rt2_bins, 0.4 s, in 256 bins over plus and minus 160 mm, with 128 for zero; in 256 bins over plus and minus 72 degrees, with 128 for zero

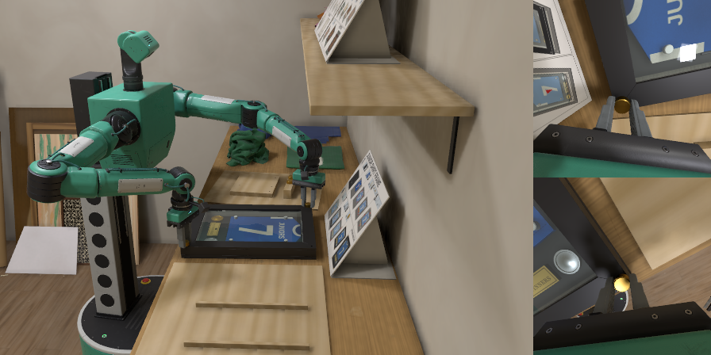R 383 -424 54, 0 0 -100, -23 -97 0, 23. L 729 -60 54, 0 0 -100, -97 24 0, 23. Base. Camera 925 -1792 831, -19 91 -36, 98 20 -1

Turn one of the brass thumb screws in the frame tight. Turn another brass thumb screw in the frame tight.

0 128 129 128 128 128 50 254 128 128 128 128 128 50 255 128 128 128
